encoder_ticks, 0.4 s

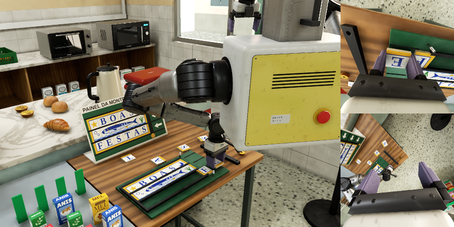R joints 113 23 -80 93 101 -104 72, 507 -60 544, 21 0 -98, 0 -100 0, 94. L joints 66 31 -113 124 52 -75 -42, 299 94 37, 0 1 -100, -57 82 1, 49. Torso joints 423. Base. Camera -724 388 697, 92 -10 -39, -12 -99 -2
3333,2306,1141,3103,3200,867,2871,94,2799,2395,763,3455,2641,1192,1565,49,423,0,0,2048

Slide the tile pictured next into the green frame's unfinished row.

3333,2306,1141,3104,3200,867,2871,94,2790,2393,759,3442,2633,1200,1562,40,423,0,0,2048
